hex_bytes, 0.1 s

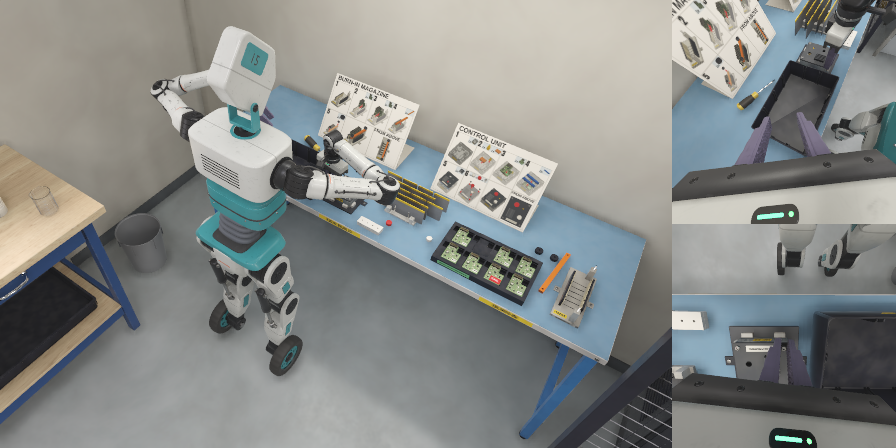R 36 1446 1499, 0 100 0, -74 0 67, 12. L -223 1254 1695, 58 82 0, 0 0 -100, 48. Base. Camera 1505, 3 74 67, 100 -4 0

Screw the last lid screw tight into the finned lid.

7FA7EE8017F3804569E88800800800800800800A05800800800
